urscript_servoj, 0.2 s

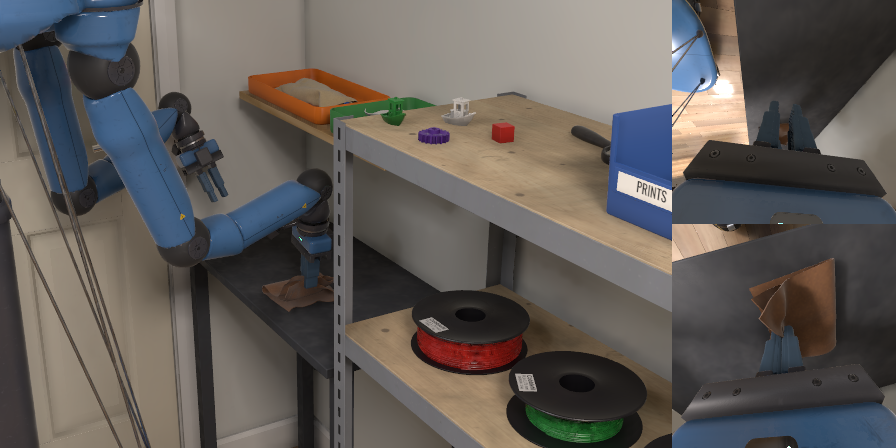R joints -12 15 87 8 -99 17, 520 -88 49, 1 14 -99, 6 99 14, 4. L joints 20 1 119 26 -109 -101, 463 252 150, 29 -34 -89, 95 1 31, 17. Torso joints 677. Base. Camera -366 -1725 899, 47 81 -36, 86 -50 0
servoj([-0.2163, 0.2591, 1.5218, 0.1369, -1.7339, 0.2986]) # right
rq_move(244) # right
servoj([0.3412, 0.0239, 2.0818, 0.4579, -1.8957, -1.7666]) # left
rq_move(209) # left
set_torso([0.677])
set_base([0.000, 0.000, 0.0000])

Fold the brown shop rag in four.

servoj([-0.2083, 0.2613, 1.4837, 0.1337, -1.7049, 0.2667]) # right
rq_move(242) # right
